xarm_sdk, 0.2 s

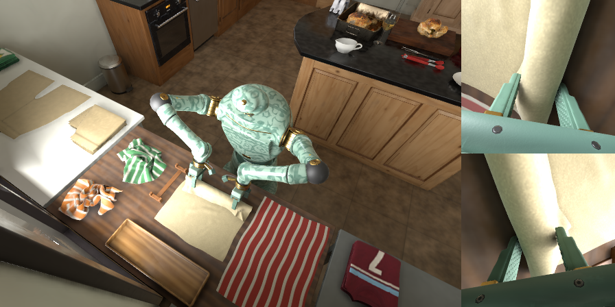R 526 -109 833, 35 0 -94, 94 0 35, 46. L 524 122 829, 35 0 -94, -94 0 -35, 46. Base. Camera 965 317 1920, -51 -27 -81, -49 87 2
right.set_servo_cartesian([525.9, -109.4, 833.2, 159.5, 0.1, 90.1])
right.set_gripper_position(358)
left.set_servo_cartesian([523.7, 121.6, 829.4, -159.6, 0.1, -90.1])
left.set_gripper_position(358)
base.move(0.0, 0.0, 0.0)

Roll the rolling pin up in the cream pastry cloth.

right.set_servo_cartesian([528.7, -109.3, 843.1, 162.0, -0.2, 90.1])
right.set_gripper_position(283)
left.set_servo_cartesian([525.7, 121.7, 838.2, -162.3, 0.1, -90.6])
left.set_gripper_position(283)
base.move(-0.1, 0.2, 0.0)
